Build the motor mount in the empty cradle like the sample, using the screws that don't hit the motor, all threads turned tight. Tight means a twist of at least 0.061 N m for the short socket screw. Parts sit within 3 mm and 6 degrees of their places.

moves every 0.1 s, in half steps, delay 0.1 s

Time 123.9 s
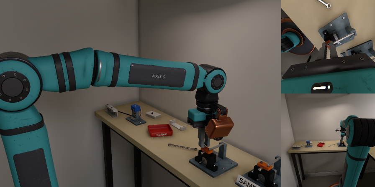C518 R553612451500600500587500549011

R497498498500356500500
R497498497501356498500
R496498498502356499500
R497498499502356499500
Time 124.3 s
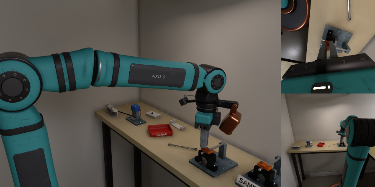C518 R553613451500600500532500595011

R498498498500356500500
R498498498500356500500
R498496498500356500500
R499496497500356500500
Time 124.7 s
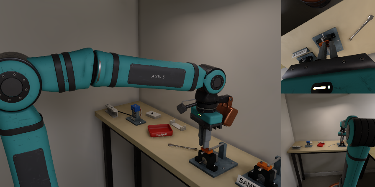C518 R553613451500600500452500587011

R498496499500356500500
R499498499500356500500
R499498498500356500500
R497498499500356500500
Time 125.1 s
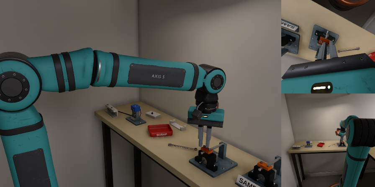C518 R553613451500600500403500523011

R498498498500358500500
R498498498500358500500
R499498498500356500500
R498498499500356500500
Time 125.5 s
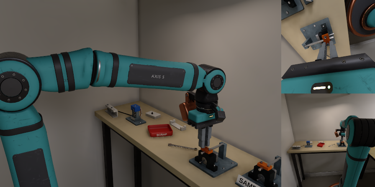C518 R553613450500600500424500435011

R498498499500356500500
R497498500498356501500
R499498498498364501500
R498498499500402500500
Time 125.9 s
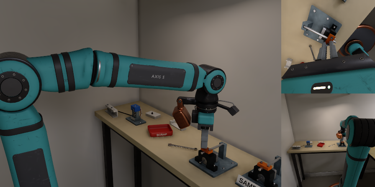C518 R553613451500600500497500400011

R498498498500456500489
R496498498500530500500
R498498498500588500500
R498498498500626500500
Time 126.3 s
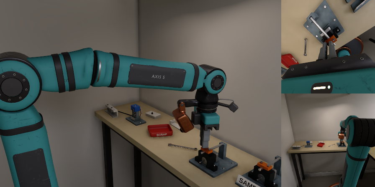C518 R553613450500600500499500400007

R498498498500640500500
R498498498500644500500
R497498499500644500500
R497498500500644500500
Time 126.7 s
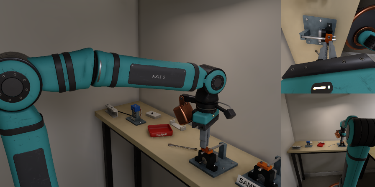C518 R553613451500600500426500433007

R499498499501644499500
R497498498500644500500
R497498497500644500500
R496498498500644500500
